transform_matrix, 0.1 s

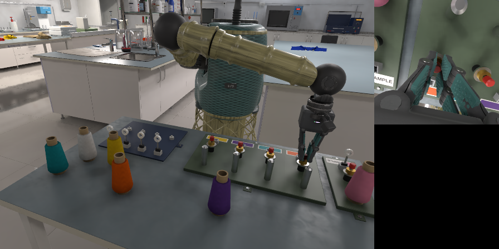R 702 225 77, 0 0 -100, -21 -98 0, 11. Camera 1363 -63 455, -90 -12 -43, -14 99 3
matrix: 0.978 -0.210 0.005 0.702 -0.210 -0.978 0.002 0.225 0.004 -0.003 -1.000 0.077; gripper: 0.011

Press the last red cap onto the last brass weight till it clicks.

matrix: 0.979 -0.202 0.005 0.702 -0.202 -0.979 0.002 0.225 0.004 -0.003 -1.000 0.079; gripper: 0.026
